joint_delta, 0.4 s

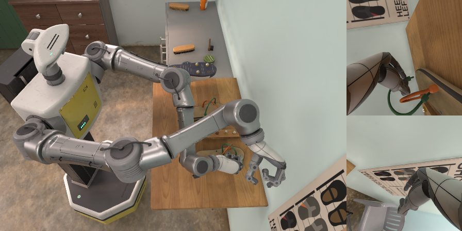R joints 104 26 -79 52 54 -89 27, 855 -148 353, 5 -64 -77, 100 8 0, 13, tips 16 30 122, 18 71 123, 7 47 80, -11 44 71. L joints 98 15 -119 74 50 -84 61, 793 70 73, 21 85 -48, -97 23 0, 0, tips 18 -38 123, 19 -59 123, 7 -49 67, -11 -47 60. Torso joints 655. Base. Camera 690 -472 1063, -19 55 -81, 95 32 0

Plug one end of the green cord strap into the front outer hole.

R501499500498501500498499t500500500i500500501m500500500r500500499 L492483485481503512509501t501487495i502512494m500500500r500500500 T499 B500500500
